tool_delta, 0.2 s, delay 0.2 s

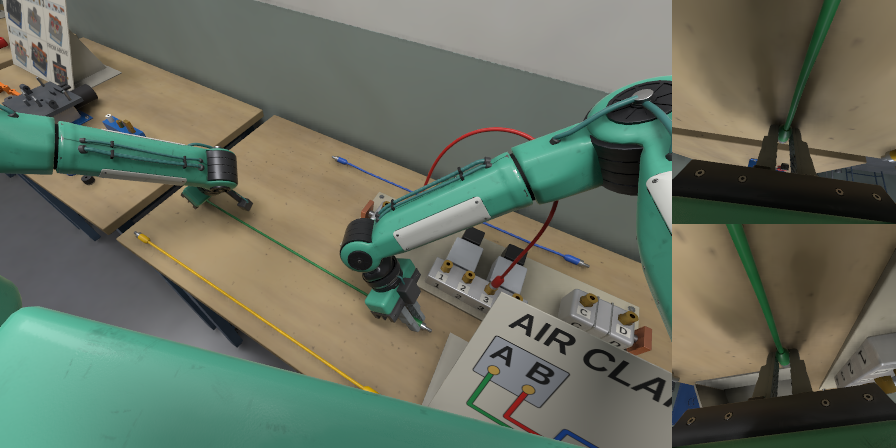R 157 607 219, 53 77 -35, 54 0 84, 15. L -353 607 548, -55 76 36, -55 0 -84, 15. Base. Camera 622, 0 80 60, 100 0 0

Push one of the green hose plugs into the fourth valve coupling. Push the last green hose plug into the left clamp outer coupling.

R491500484500505496486 L490495492500506497486 B500500500
